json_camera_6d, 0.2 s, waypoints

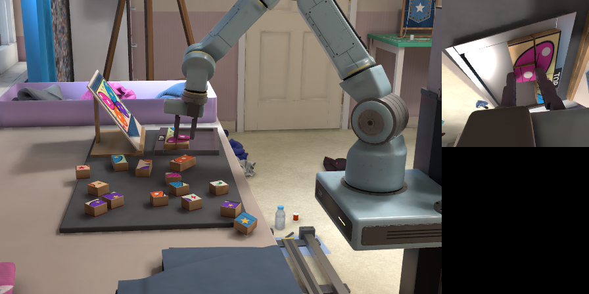R -82 -34 1564, -14 95 28, -99 -12 -6, 31. Camera 482, 1 -96 -30
{"arm": {"position": [-0.082, -0.034, 1.564], "rotation": [0.024, 0.288, -0.957, -0.990, -0.124, -0.063], "gripper": 0.031}}

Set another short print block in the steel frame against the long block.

{"arm": {"position": [-0.082, -0.031, 1.564], "rotation": [0.026, 0.290, -0.957, -0.989, -0.134, -0.067], "gripper": 0.027}}
